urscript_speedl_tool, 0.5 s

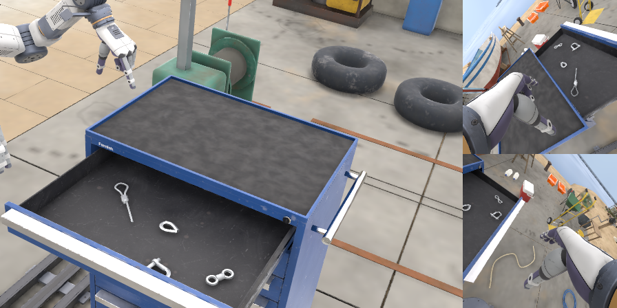R -400 637 891, 0 100 0, 84 0 -54, 96, tips 15 -12 123, 21 106 124, 4 106 125, -13 107 122, -28 104 102. L -229 688 1358, 0 100 0, -84 0 54, 72, tips 15 12 123, 15 -105 124, 6 -43 74, -10 -40 66, -21 -38 61. Base. Camera 1835, 6 55 83, 99 -12 0

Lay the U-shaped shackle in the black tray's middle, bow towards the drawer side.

speedl(in_tool([0.000, 0.000, 0.000, 0.00, 0.00, 0.00]), a=5) # right
rq_move(0) # right
set_thumb([0.000, 0.000, 0.000]) # right
set_index([0.000, 0.000, 0.000]) # right
set_middle([0.000, 0.000, 0.000]) # right
set_ring([0.000, 0.000, 0.000]) # right
set_little([0.000, 0.000, 0.000]) # right
speedl(in_tool([0.000, 0.000, 0.000, 0.00, 0.00, 0.00]), a=5) # left
rq_move(66) # left
set_thumb([0.000, 0.000, 0.000]) # left
set_index([0.000, 0.000, 0.000]) # left
set_middle([0.000, 0.000, 0.000]) # left
set_ring([0.000, 0.000, 0.000]) # left
set_little([0.000, -0.002, -0.001]) # left
set_base([-0.020, 0.192, -0.470])
